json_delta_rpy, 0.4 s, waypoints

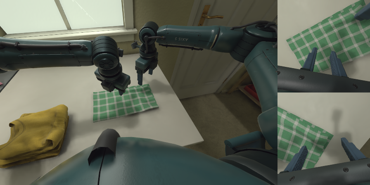R 498 -151 874, 5 0 -100, 65 -76 4, 84. L 425 -2 893, 30 -2 -96, -62 -76 -18, 33. Base. Head -14 48. Camera 105 -18 1225, 64 -16 -75, -24 -97 0

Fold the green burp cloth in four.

{"right": {"position": {"x": 2.6, "y": 0.3, "z": -12.2}, "rotation": {"roll": 3.5, "pitch": -3.0, "yaw": -25.7}}, "left": {"position": {"x": -41.9, "y": -82.5, "z": -14.5}, "rotation": {"roll": -9.8, "pitch": -5.0, "yaw": 23.1}}, "base": {"forward": -0.1, "left": 0.1, "turn_left": 0.0}}
